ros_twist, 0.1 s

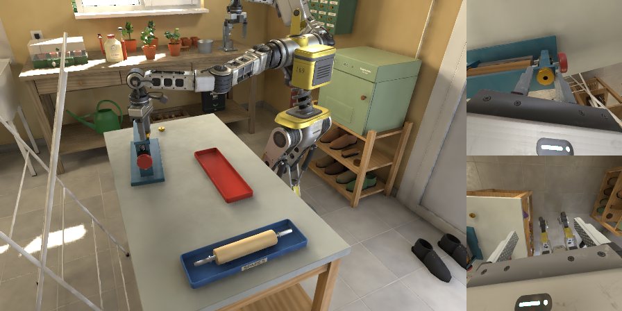R 436 31 412, 0 0 -100, 0 -100 0, 110. L 91 765 197, 0 0 -100, -70 72 0, 42. Base. Camera -917 1178 720, 66 -55 -51, -64 -77 0

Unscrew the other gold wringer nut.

right_twist: {linear: {x: 0.000, y: 0.000, z: 0.000}, angular: {x: 0.00, y: 0.00, z: 0.00}}
right_gripper: {position: 0.110}
left_twist: {linear: {x: 0.000, y: 0.000, z: 0.000}, angular: {x: 0.00, y: 0.02, z: -2.05}}
left_gripper: {position: 0.042}
cmd_vel: {linear: {x: 0.000, y: 0.000}, angular: {z: 0.00}}
